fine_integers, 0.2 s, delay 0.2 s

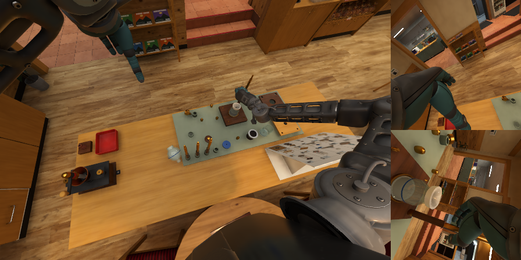R 494 -539 172, 50 -76 -41, 84 55 -1, 30, tips 15 24 124, 24 69 125, 6 69 125, -10 40 66. L 531 -39 564, 0 0 -100, -100 0 0, 96, tips 15 12 123, 21 -106 124, 4 -106 125, -13 -107 122. Head -31 67. Camera 210 -30 793, 33 -20 -92, -52 -86 0
49396,-53883,17211,9742,18071,-6356,3007,1507,2429,12427,2386,6943,12521,614,6929,12536,-979,3986,6603,53123,-3851,56369,-22225,22200,9,9600,1510,1198,12309,2107,-10569,12422,399,-10623,12529,-1252,-10686,12156,-5415,11713

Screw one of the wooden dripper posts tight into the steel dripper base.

49430,-53844,12951,8984,18344,-5871,2992,1495,2441,12427,2388,6937,12523,612,7006,12524,-979,4008,6534,53120,-3863,56368,-22224,22207,4,9600,1510,1198,12309,2107,-10569,12422,399,-10623,12529,-1252,-10686,12156,-5415,11713
